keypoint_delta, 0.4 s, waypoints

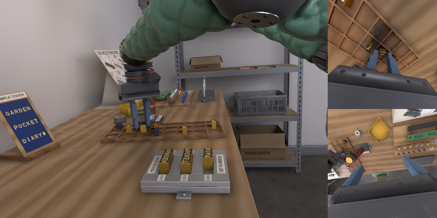R -50 -95 1104, 0 100 0, 10 0 100, 110. L -80 197 792, -1 100 -1, -92 -1 -40, 26. Camera 234, -1 20 98, 100 7 0

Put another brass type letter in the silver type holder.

R500500500501500500501500500 L500506499501500502501499502
